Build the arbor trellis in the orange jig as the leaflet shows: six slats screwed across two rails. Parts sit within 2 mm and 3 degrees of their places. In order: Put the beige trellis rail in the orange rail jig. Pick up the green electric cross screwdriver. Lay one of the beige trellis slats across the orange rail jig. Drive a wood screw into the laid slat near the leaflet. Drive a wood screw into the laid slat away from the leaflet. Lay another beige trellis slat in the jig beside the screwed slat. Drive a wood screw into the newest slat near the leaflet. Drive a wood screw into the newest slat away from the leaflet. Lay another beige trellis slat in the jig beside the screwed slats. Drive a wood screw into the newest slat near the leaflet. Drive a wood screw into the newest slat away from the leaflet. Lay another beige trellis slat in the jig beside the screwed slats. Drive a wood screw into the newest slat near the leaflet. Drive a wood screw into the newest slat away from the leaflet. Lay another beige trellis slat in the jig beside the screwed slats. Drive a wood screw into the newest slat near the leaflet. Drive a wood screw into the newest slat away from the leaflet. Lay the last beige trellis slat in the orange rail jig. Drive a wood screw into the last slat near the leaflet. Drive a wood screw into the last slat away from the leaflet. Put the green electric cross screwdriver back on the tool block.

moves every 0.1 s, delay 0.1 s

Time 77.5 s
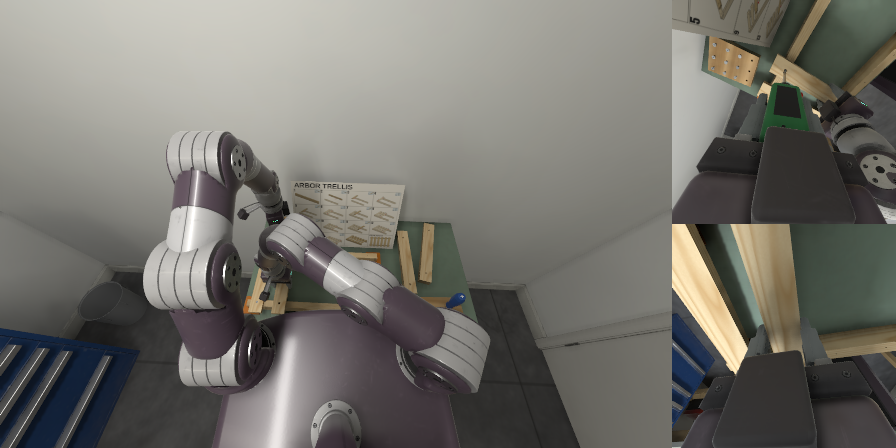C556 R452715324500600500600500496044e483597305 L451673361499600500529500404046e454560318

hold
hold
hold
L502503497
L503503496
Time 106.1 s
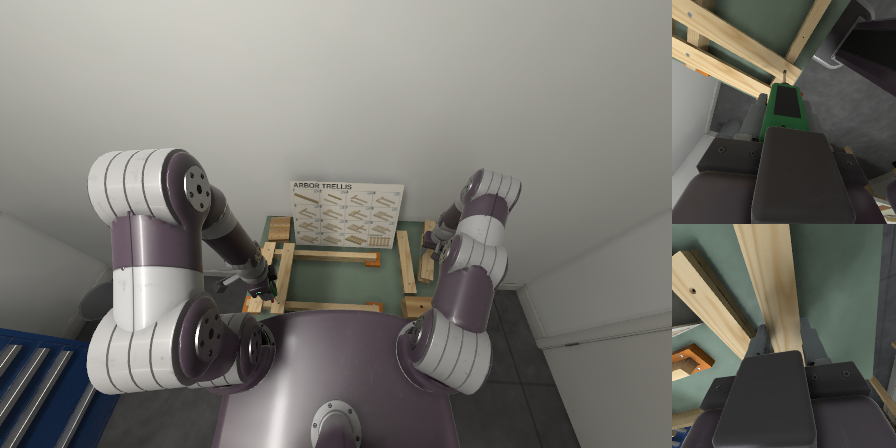C556 R594715357501600500596499474044e582593333 L449675308499600500529501404046e451549294

hold
L498510499499502499500
hold
L499510498
hold
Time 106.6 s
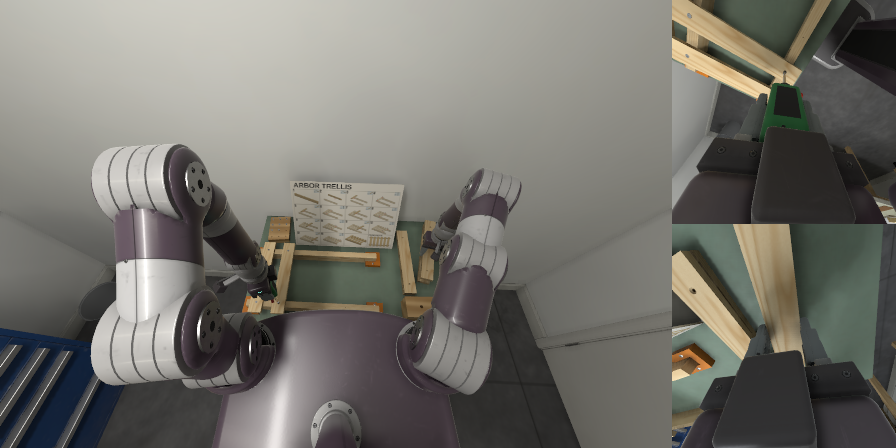C556 R594715357501600500596499474044e582593333 L449675308500600500529500404046e450549296

hold
hold
L498510498
hold
hold
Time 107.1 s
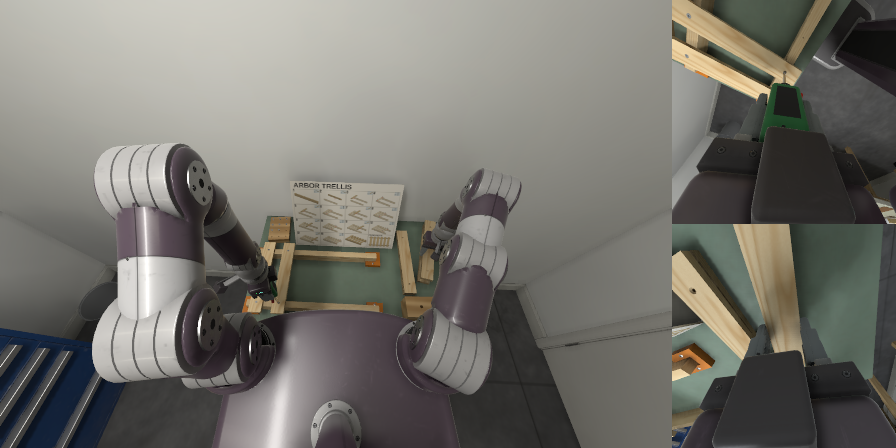C556 R594715357501600500596499474044e582593333 L449676308500600501529501404046e450550296

hold
L499510498
hold
hold
L499509498500502500500
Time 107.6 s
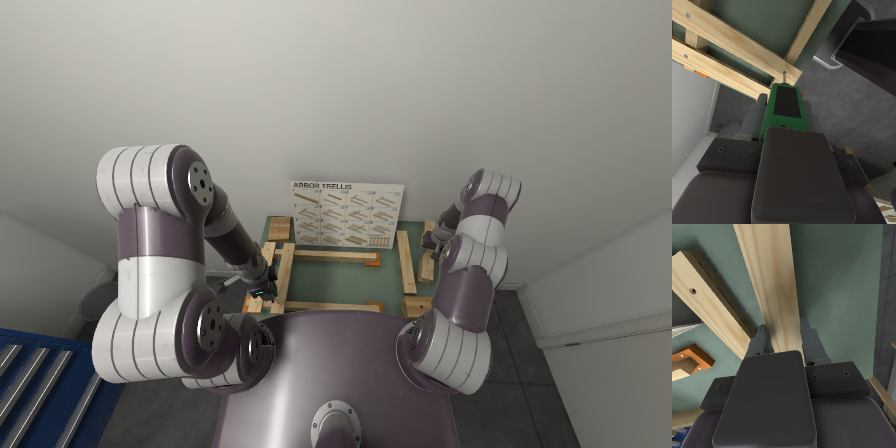C556 R594715357501600500596499474044e582593333 L449676308500600500529500404046e450550297

hold
L498509498
L498510498
hold
hold
